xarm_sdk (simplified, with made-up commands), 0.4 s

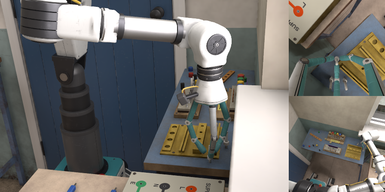R 590 -456 37, 0 0 -100, -26 97 0, 18, tips 0 -15 199, 13 8 199, -14 8 200. Base. Camera 668 -1287 569, -25 88 -41, 97 25 -7
arm.set_servo_cartesian([590.0, -455.7, 37.4, -179.9, 0.2, -164.9])
arm.set_gripper_position(88)
arm.move_thumb(0.0, -15.3, 199.4)
arm.move_index(13.3, 7.9, 199.4)
arm.move_middle(-13.5, 7.9, 199.6)
base.move(0.0, 0.0, 0.0)

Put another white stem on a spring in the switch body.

arm.set_servo_cartesian([589.7, -455.5, 35.5, -179.9, 0.2, -164.9])
arm.set_gripper_position(30)
arm.move_thumb(0.0, -9.3, 199.3)
arm.move_index(7.3, 3.9, 199.4)
arm.move_middle(-7.5, 3.9, 199.6)
base.move(0.1, 0.0, 0.0)
